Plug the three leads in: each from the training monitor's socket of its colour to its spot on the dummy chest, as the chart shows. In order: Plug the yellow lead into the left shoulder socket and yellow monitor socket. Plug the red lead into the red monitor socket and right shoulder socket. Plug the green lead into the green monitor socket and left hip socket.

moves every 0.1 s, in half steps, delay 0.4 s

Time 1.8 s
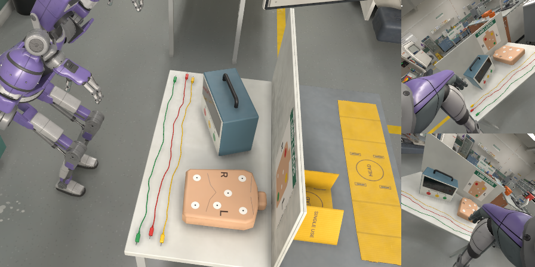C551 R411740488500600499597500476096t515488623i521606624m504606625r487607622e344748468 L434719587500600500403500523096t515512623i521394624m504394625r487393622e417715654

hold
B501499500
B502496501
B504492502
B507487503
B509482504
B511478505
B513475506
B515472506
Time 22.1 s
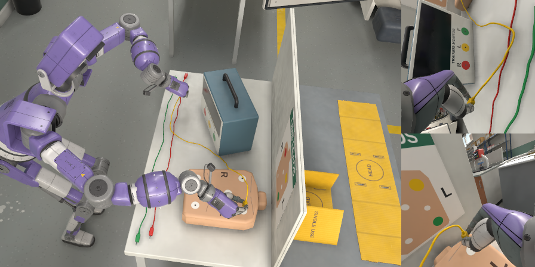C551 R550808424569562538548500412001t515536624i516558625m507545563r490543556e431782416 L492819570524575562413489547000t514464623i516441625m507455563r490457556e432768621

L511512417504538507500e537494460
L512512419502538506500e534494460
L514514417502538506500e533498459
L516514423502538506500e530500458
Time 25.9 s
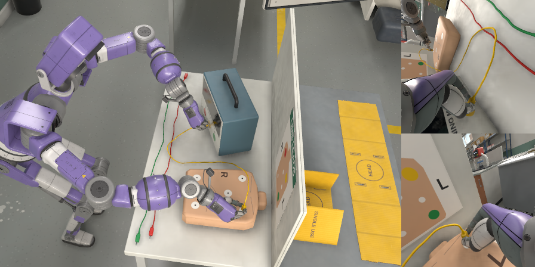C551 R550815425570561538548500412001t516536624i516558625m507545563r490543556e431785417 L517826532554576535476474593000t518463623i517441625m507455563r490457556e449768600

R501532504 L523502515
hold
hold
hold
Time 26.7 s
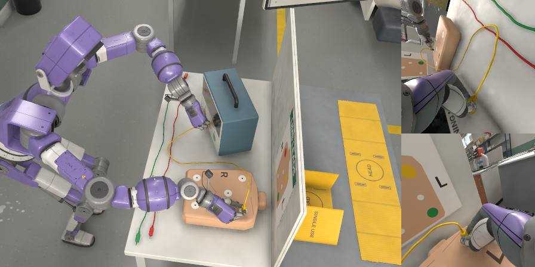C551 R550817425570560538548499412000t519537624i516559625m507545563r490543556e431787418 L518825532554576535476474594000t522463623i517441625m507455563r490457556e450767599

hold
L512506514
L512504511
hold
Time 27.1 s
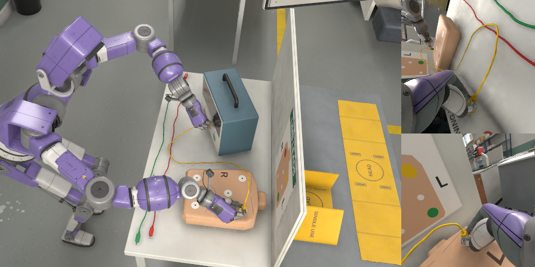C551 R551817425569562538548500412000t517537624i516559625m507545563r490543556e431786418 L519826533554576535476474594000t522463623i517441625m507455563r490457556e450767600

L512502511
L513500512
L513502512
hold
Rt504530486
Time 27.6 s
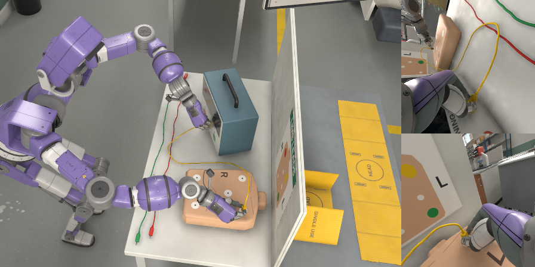C551 R550816425569562538548500412000t517536624i516559625m507545563r490543556e431786418 L519826533554576535476474594000t522463623i516441625m507455563r490457556e450767599

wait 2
L504502507
L497502503
hold
L500502503
hold
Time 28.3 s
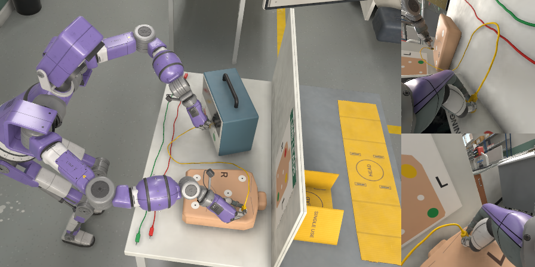C551 R551816425569562538548500412000t517536624i516559625m507545563r490543556e431786418 L519826533555576535476474594000t522463623i516441625m507455563r490457556e450767599

hold
R500498500t503516494i503485494
Rt500499500i500499500
R500500500i500501500
Rt500499500i500501500
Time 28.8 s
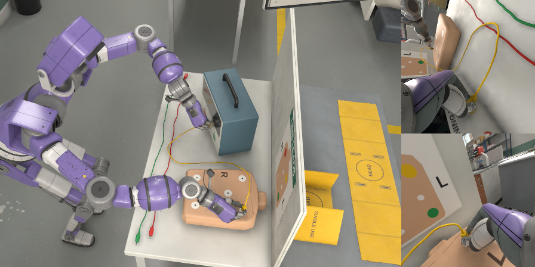C551 R551816425569562538548500412001t517536624i516559625m507545563r490543556e431786418 L519826533555576536475474593000t521463623i516441625m507455563r490457556e450767600

Rt501499500i500502500
Rt501498500i500503500
Rt500491500i499509500m500499504r500499504
Rt499491500i499507500r500499505
Rt498494500m500499508r500499505
R500504500r500499506
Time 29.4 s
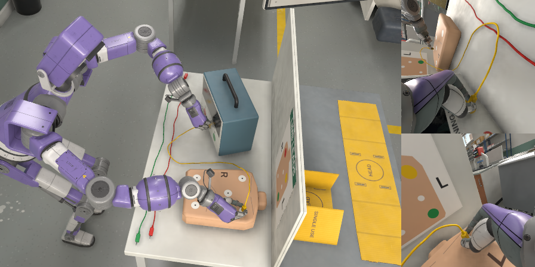C551 R551816425569561538548500412006t517533624i516562625m507545563r490543556e431786418 L519826533555576536475474593000t521463623i516441625m507455563r490457556e450767600

Rr500499505
Rm499500502r500499504
Rm499500502
hold
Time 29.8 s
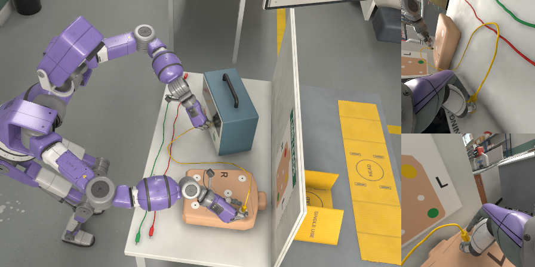C551 R551817424569562538548500412016t515525624i515569626m507543570r490541563e431786418 L519826533555576536475474593000t521463623i516441625m507455563r490457556e450767600

Rm500500502 Lt500485495i503516494
Rm500500502 L500500500t500499500i500501500
Lt500501500i500499500
Lt500501500i499499500
Lt500501499i500498499
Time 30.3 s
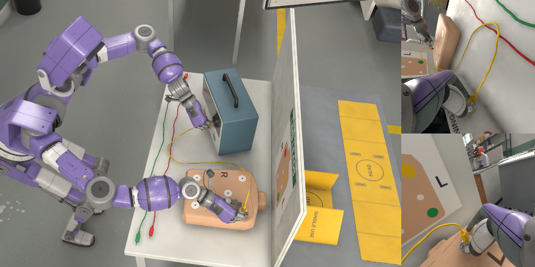C551 R551817425569562538548500412016t515525624i515569626m506543573r490540566e431786418 L519826533555576536475474593001t521464624i516441625m507455563r490457556e450767600

Lt500502499i500498499
Lt497506500i499494500m500502503r500501504
Lt496506501i499495500m500503505r500502506
L497500500497500500500t495505501i499497500m500501507r500503507
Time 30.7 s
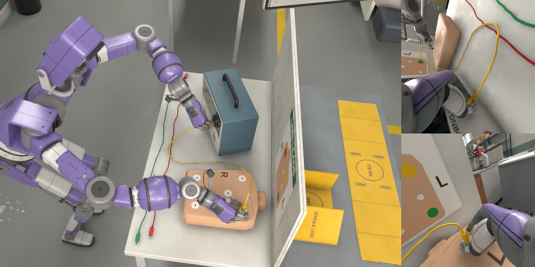C551 R551817425569562538548500412016t515525624i515569626m506543574r490540566e431786418 L519826533555576536475474593004t521466624i516439626m507455563r490457556e450767599

L493500498492500499500m500500504r500501505
L490500498489500499500m500500503r500500504
L489502496487500498500m500500502
L490502498490500498500r500500502
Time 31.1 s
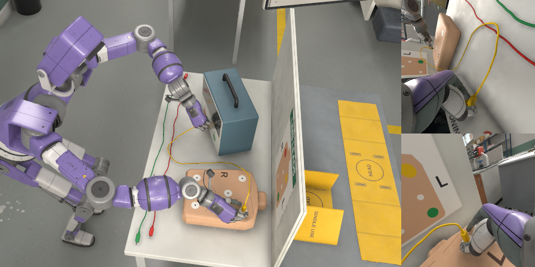C551 R551817425569562538548500412016t515525624i515569626m506543574r490540566e431786418 L519826533555576535475475593011t517472624i515433625m507458568r490459562e450767600

Lm499500502
Lm499500502
hold
Lm500499502
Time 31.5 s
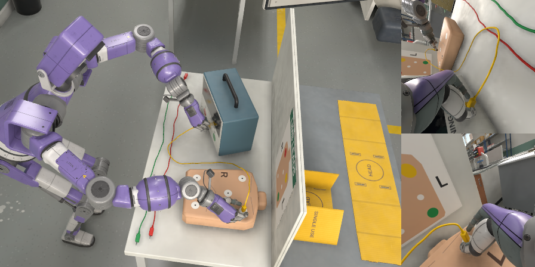C551 R551817425569562538548500412016t515525624i515569626m506543574r490540566e431786418 L517826532556578530474482595012t516473624i515433625m507458571r490459566e448769603

Lt499495500i500504500
Lm500499502
hold
Lt500496500i500504500
Lt500496500i500504500
Lt500496500i500504500
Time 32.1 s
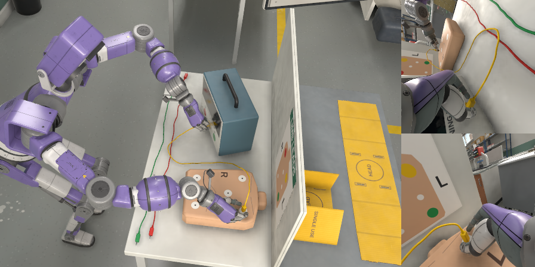C551 R551817425569562538548500412016t515525624i515569626m506543574r490540566e431786418 L517826532556578529474483595010t515471624i515435625m506457573r490460566e448769603

Lt500501500i500504500
Lt501494498i501505498
Lt502480493i503518493m500500497r500500498
Lt504467486i506528486r500500497
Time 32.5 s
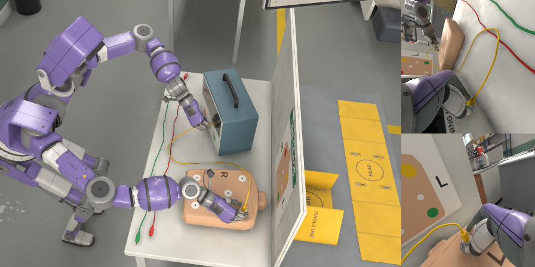C551 R551817425569562538548500412016t515525624i515569626m506543574r490540566e431786418 L517826532556578529474483595004t515467625i515439625m506457574r490460566e448769603

Lt505465482i507531483m500500497
Lt505465483i507532483m500500497r500500497
Lm500500497r500500497
Lm500500497
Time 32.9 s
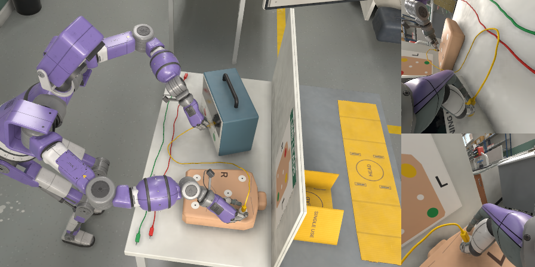C551 R551817425569562538548500412016t515525624i515569626m506543574r490540566e431786418 L517826532556578529474483595001t515465624i516442625m506456572r490459565e448769603

Lm500500497r500500497
hold
Lm500500497r500499497
hold
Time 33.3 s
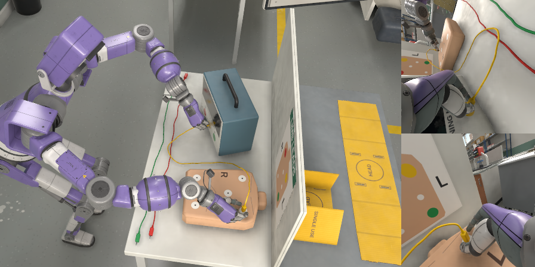C551 R551817425569562538548500412016t515525624i515569626m506543574r490540566e431786418 L517826532556578529474483595000t515464624i516442625m506456568r490459560e447769603

L501500502m500500497r500499498
L504500502
L507498505m500499498r500499498
R500500500 L511500507
L515500508
L516500510
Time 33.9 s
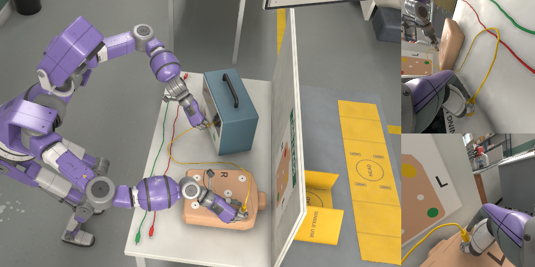C551 R551817425569562538548500412016t515525624i515569626m506543574r490540566e431786418 L517826532556578529474483595000t515464624i516442625m506456565r490458557e447769603

L519500510
L520500512
L523502512t501466483m500500499r500499500
hold
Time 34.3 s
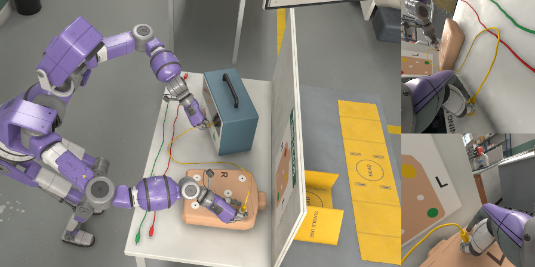C551 R550816424569561538548500412016t515525624i515569626m506543574r490540566e431786418 L517826532555578529475483595000t517464624i516442625m506455564r490457556e448769603

Lt500467483
hold
hold
L518504511
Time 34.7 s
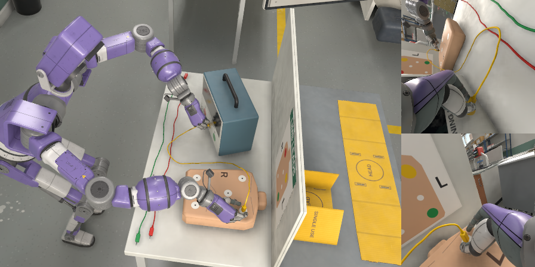C551 R550816424569561538548500412016t515525624i515569626m506543574r490540566e431786418 L518826532555578528475483595000t520464624i516442625m506455563r490457555e448769603

L517504514
hold
L517504514
hold
L519506513
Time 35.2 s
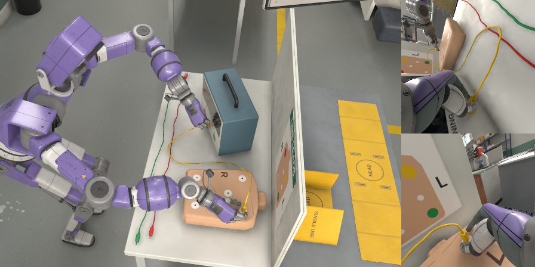C551 R550816424569561538548500412016t515525624i515569626m506543574r490540566e431786418 L518825533555578528475483595000t521463624i516442625m506455563r490457555e448769603

L519506510
L519504510
L518502511
L519502513
hold
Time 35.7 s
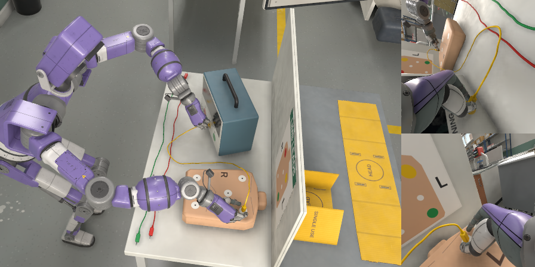C551 R550816424569561538548500412016t515525624i515569626m506543574r490540566e431786418 L518825533555578528476483595000t522463624i516442625m506455563r490457555e448769603

L519504513
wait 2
L517504514t498465481i507535480
L519504516t499464481
L520504517
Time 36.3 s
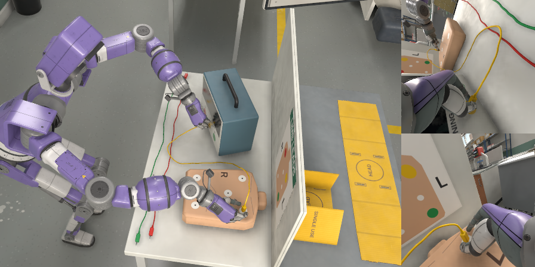C551 R550816424569561538548500412016t515525624i515569626m506543574r490540566e431786418 L519825533555578528476483595000t522463624i516442625m506455563r490457555e448769603

L518504518
L519506516i507536479
L520508514
L519508513
L520506512
L519504513
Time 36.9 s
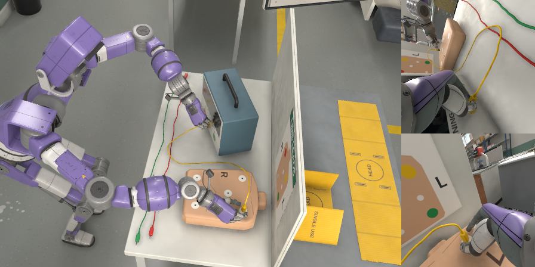C551 R550816424569561538548500412016t515525624i515569626m506543574r490540566e431786418 L519825533555578528476483596000t523462623i517441625m506455563r490457555e448769603

L520502514
L519504516
hold
L519506516
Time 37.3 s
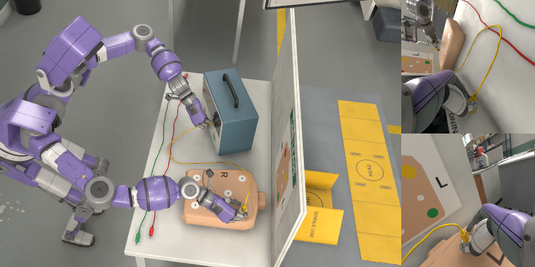C551 R550816424569561538548500412016t515525624i515569626m506543574r490540566e431786418 L519825533555578528476483596000t523463624i516441625m506455563r490457555e448769603

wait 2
L520506517
L521506519
L521506522
L521506522
L520508520
L520510517
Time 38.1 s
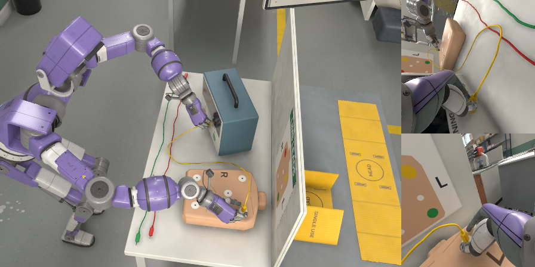C551 R550816424569561538548500412016t515525624i515569626m506543574r490540566e431786418 L519825533555578528476483596000t524462623i516441625m506455563r490457555e448769603

L522510513
L522506513
L521504516
L520502517
L520504517
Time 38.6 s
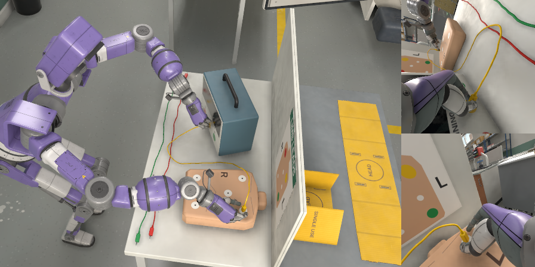C551 R550816424569561538548500412016t515525624i515569626m506543574r490540566e431786418 L519825533556578527476483596000t524462623i516441625m506455563r490457555e448769603

L520506517
hold
hold
L506506508
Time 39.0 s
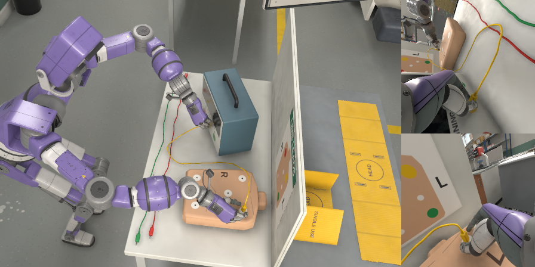C551 R550816424569561538548500412016t515525624i515569626m506543574r490540566e431786418 L520825533555579528476483596000t525462623i516441625m506455563r490457555e448769603

L496506498e500496500
L497504497
L499504498
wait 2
L500502500t498481492i503519492
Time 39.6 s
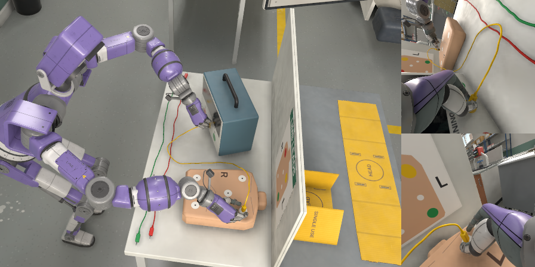C551 R551817425569562538548500412016t515525624i515569626m506543574r490540566e431786418 L519825533556578529475483595000t524462624i516441625m506455563r490457555e448768603

L500500500t501500500i500500501
Lt500501500i500499500
Lt500501500i500499500
Lt500501499i500498499
Lt500501499i500498499
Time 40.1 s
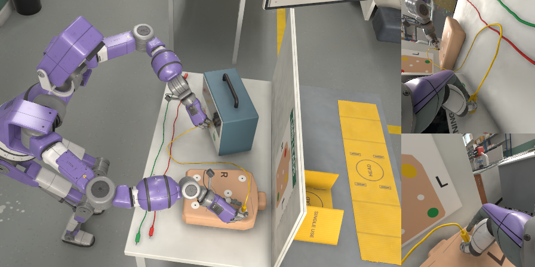C551 R551817425569562538548500412016t515525624i515569626m506543574r490540566e431786418 L519825533556578529475483595001t524464624i516441625m506455563r490457555e448768603

Lt496507500i499493500m500501504r500502504
Lt493508500i500495500r500503506
Lt493506501i500497501m500501508r500502507
Lm500500505r500501506
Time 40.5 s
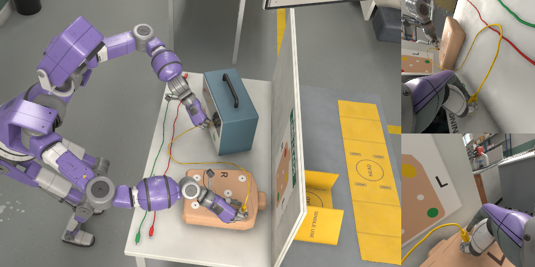C551 R551817425569562538548500412016t515525624i515569626m506543574r490540566e431786418 L519825533556578529474483595004t524466624i516438625m506455563r490457555e448768603

L497500500496500498500t498500500r500500504
L494500500490500498500t499499500m500500502r500500503
L492502499486500496500t499499500m500500502r500500502
L490502501483498496500m500500502
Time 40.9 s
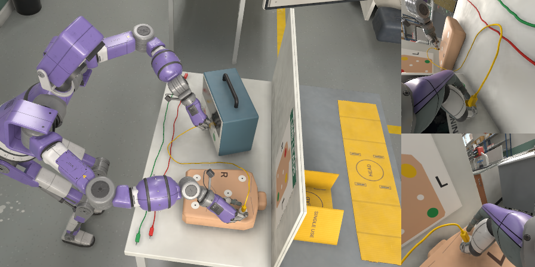C551 R551817425569562538548500412016t515525624i515569626m506543574r490540566e431786418 L519825533556578529474483595014t517473624i515433626m507457570r490459563e448768603

L489502499483500496500m500500502
L493502501486500496500m500500502
hold
hold
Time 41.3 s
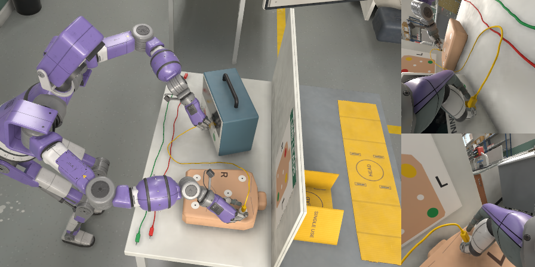C551 R551817425569562538548500412016t515525624i515569626m506543574r490540566e431786418 L518826532557578524474490596013t516473624i515433626m507457572r490459566e446770606

hold
Lt500497500i500504500
Lt500495500i500506500
Li500506500
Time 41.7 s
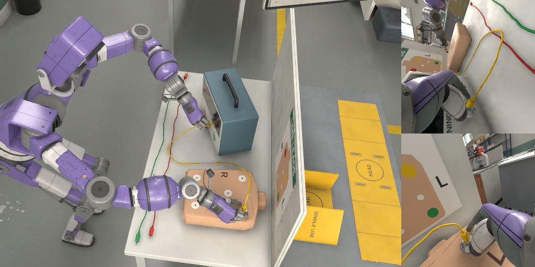C551 R551817425569562538548500412016t515525624i515569626m506543574r490540566e431786418 L517826532559579518474498596012t515473624i515433626m507457574r490459566e444772608

Lt499496500i500507500
Lt500496500i501506500
Lt500496500i501507500
Lt501491497i502510496r500500499
L500500500t502476490i504524488m500500497r500500497
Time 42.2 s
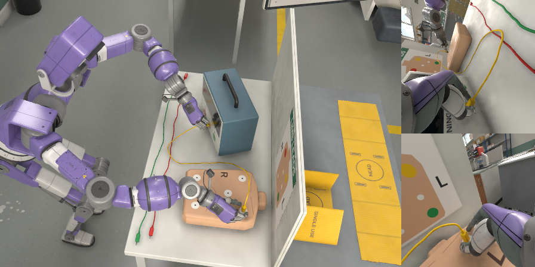C551 R551817425569562538548500412016t515525624i515569626m506543574r490540566e431786418 L517826532559579518474498596005t516468624i516439626m507456574r490459566e444772608

Lt504463481i507535478
Lt505462480i507536478m500500497r500500497
Li506537477m500500497r500500497
Lm500500497
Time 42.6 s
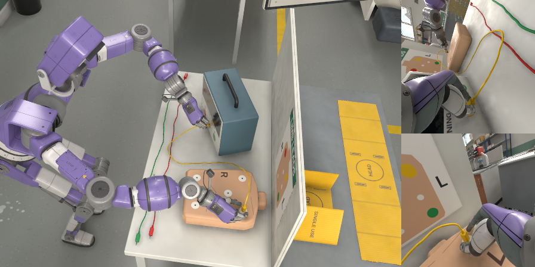C551 R551817425569562538548500412016t515525624i515569626m506543574r490540566e431786418 L517826532559579518474498596002t515467625i516443626m507456574r490459566e444772608

Lm500500497r500500497
Lm500500497r500499497
hold
Lm500500497r500499497
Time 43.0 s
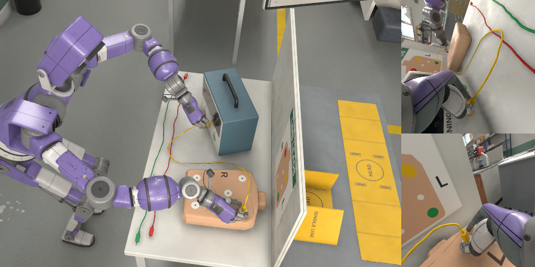C551 R551817425569562538548500412016t515525624i515569626m506543574r490540566e431786418 L517826532559579518474498596000t515465624i516443625m507456570r490459562e444772608

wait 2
L500500500t507463481i508537478m500499498r500499499
L503500500
L505500503
L510500505
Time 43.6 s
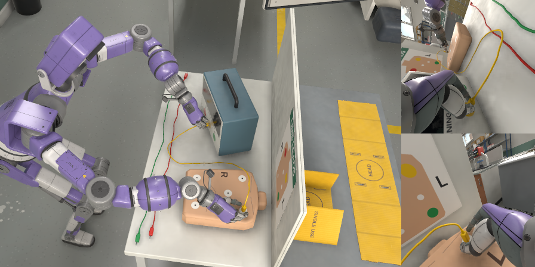C551 R551817425569562538548500412016t515525624i515569626m506543574r490540566e431786418 L517826532559579518474498596000t515465624i516443625m507456565r490458557e444772608

L514500507
L515500508
L518502511
L520502512
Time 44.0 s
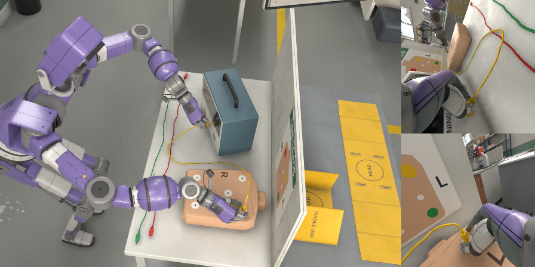C551 R550817424569561538548500412016t515525624i515569626m506543574r490540566e431786418 L517826532558579518474498597001t517465624i516443625m507455563r490457556e444772608

L522502513t502463480
L522502513
hold
hold
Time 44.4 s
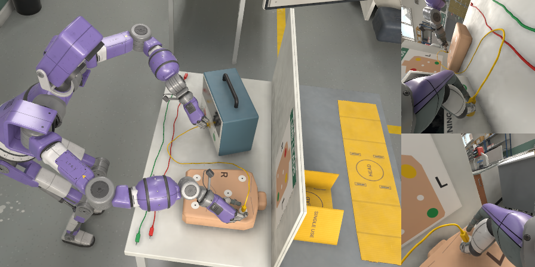C551 R550816424569561538548500412016t515525624i515569626m506543574r490540566e431786418 L518826532558579517475498597001t519465624i516443625m507455563r490457556e444772608

hold
L519504513
L517504514
L519504516
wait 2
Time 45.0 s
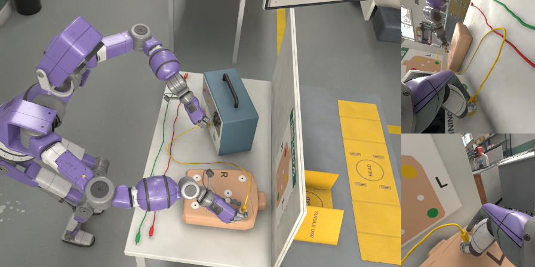C551 R550816424569561538548500412016t515525624i515569626m506543574r490540566e431786418 L518826533558580517475498597000t521464623i516443625m507455563r490457556e444772608

L519506513
hold
L520504512
L519502513
hold
hold
L520504514
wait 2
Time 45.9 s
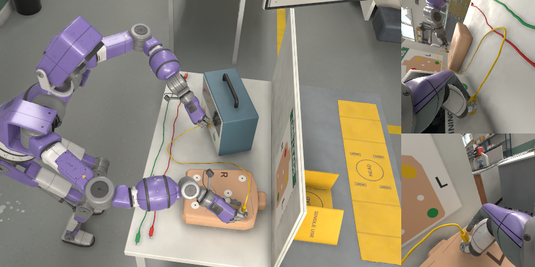C551 R550816424569561538548500412016t515525624i515569626m506543574r490540566e431786418 L519825533558580517475498597000t522464623i516443625m507455563r490457556e444772608

L519504516
L517506517
L518506518
L518506518
hold
L519508516
L520506514
L522504513
L520502514
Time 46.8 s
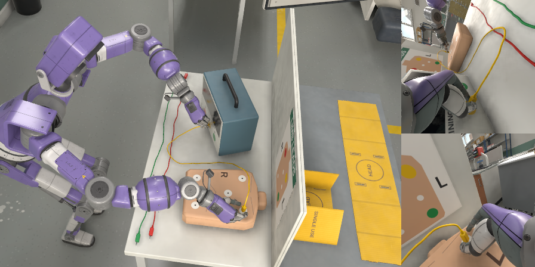C551 R550816424569561538548500412016t515525624i515569626m506543574r490540566e431786418 L519826533558579516475498597000t522463623i516442626m507455563r490457556e444772608

L520502517
L520504517
hold
L519506516
hold
